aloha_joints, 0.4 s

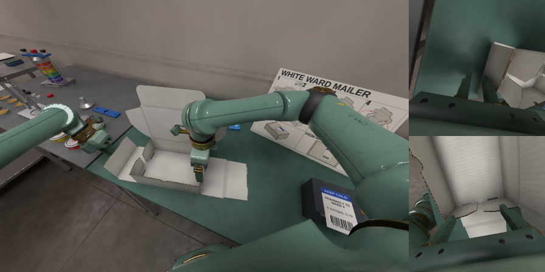R joints 86 30 -88 119 117 -112 62, 379 -83 88, -1 0 -100, 90 -44 -1, 100. L joints 80 40 -82 67 133 -98 27, 543 237 36, -18 -38 -91, -40 -82 41, 25. Torso joints 328. Base. Head -16 48. Camera 145 -21 503, 64 -18 -74, -27 -96 0
[1.390, 0.691, -1.431, 1.165, 2.328, -1.708, 0.473, 0.23, 1.508, 0.515, -1.539, 2.071, 2.043, -1.951, 1.075, 0.91, 0.328, 0.000, 0.000, 0.000, -0.278, 0.838]

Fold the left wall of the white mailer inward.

[1.416, 0.725, -1.431, 1.297, 2.302, -1.676, 0.565, 0.23, 1.493, 0.515, -1.546, 2.069, 2.019, -1.948, 1.074, 0.91, 0.328, 0.000, 0.000, 0.000, -0.276, 0.838]
